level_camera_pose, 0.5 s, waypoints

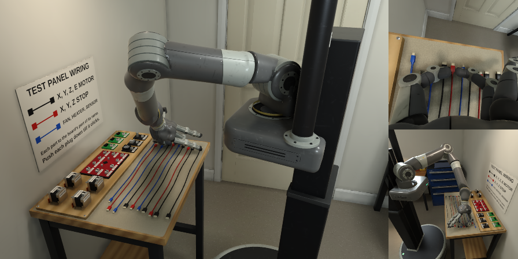R -102 681 1204, 26 80 54, 96 -16 -23, 8, tips 0 -16 157, 30 122 160, 0 15 160, -30 125 156. Base. Camera 694, 0 45 89, 100 1 0
R475670551526580554596484477008t500500500i500500500m500500500r500500500 B500500500

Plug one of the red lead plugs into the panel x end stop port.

R475672551526580554596484477008t500499502i500504496
